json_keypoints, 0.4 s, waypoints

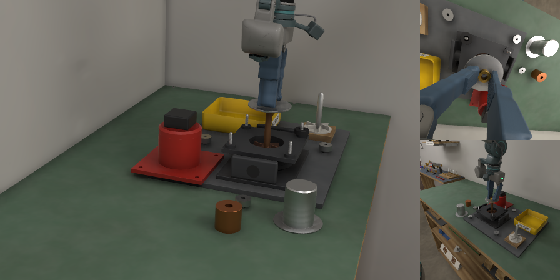R 580 115 145, -4 11 -99, -29 95 12, 23. Camera 40 1086 488, 53 -77 -36, -82 -58 4
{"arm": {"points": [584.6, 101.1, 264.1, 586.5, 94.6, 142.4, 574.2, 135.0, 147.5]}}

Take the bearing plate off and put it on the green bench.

{"arm": {"points": [582.5, 104.1, 280.6, 581.0, 108.3, 160.2, 575.2, 127.3, 162.6]}}
